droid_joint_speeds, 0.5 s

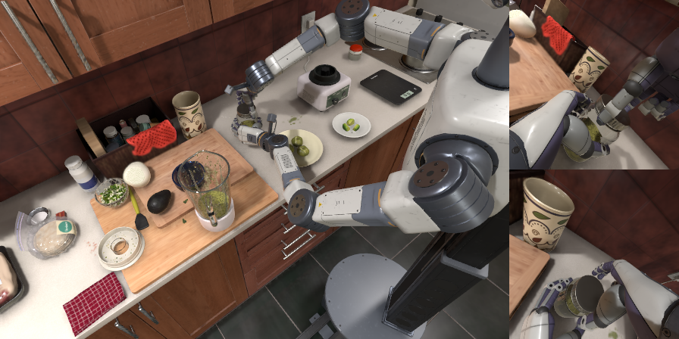R joints 91 21 -113 73 -121 71 -81, 693 -160 131, -1 -1 -100, 81 -58 0, 85, tips 15 -3 124, 24 97 126, 6 97 125, -10 40 65, -22 40 58. L joints 42 -2 -67 55 132 30 -7, 692 -151 77, 49 -83 -26, -86 -51 0, 74, tips 15 -3 125, 21 -92 126, 5 -92 125, -12 -92 122, -27 -89 109. Torso joints 848. Base. Camera 187 625 882, 35 -54 -77, -88 -47 -7

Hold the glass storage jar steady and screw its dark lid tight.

[0.05, 0.33, -0.07, 0.10, 0.44, -1.06, -1.76, 0.11, 0.000, 0.000, 0.000, 0.000, 0.000, 0.000, 0.000, 0.000, 0.000, 0.000, 0.000, 0.000, 0.001, -0.003, 0.004, 0.00, 0.00, 0.00, 0.00, 0.00, 0.00, 0.00, 0.38, 0.000, 0.000, 0.000, 0.000, 0.000, 0.000, 0.000, 0.000, 0.000, 0.000, 0.000, 0.000, 0.000, 0.000, 0.000, 0.000, 0.000, 0.000, 0.000]
